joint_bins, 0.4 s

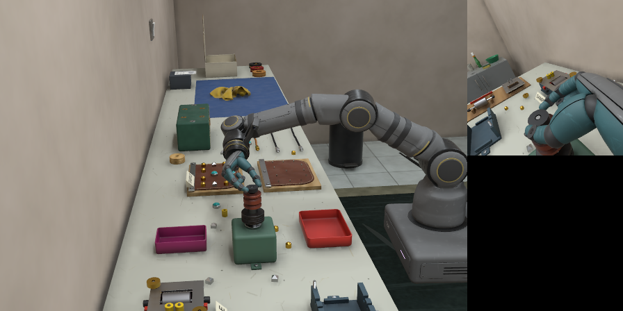R joints 1 50 -8 57 74 93 -35, 550 154 177, -60 68 -43, 75 66 0, 15, tips 14 20 104, 13 58 105, 5 37 52. Torso joints 457. Base. Camera 543 1306 691, 4 -93 -35, -100 -2 -4

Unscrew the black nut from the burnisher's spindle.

108 82 110 175 114 85 117 118 127 115 128 128 140 129 128 127 134 128 128 128 128
